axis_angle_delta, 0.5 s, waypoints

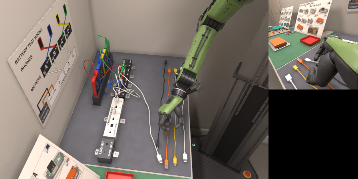R 318 -233 69, 45 49 -75, 82 -55 14, 12, tips 18 28 106, 17 67 108, 6 43 74, -10 40 66. Base. Camera 806 -82 824, -57 -39 -73, -57 82 0

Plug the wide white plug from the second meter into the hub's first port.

position: 0.0 0.0 0.0; gripper: 1.2; thumb: 0.0 0.0 0.0; index: 0.0 0.0 0.0; middle: 0.0 0.0 -0.1; ring: 0.0 0.0 -0.1
base: 0.0 0.0 8.1
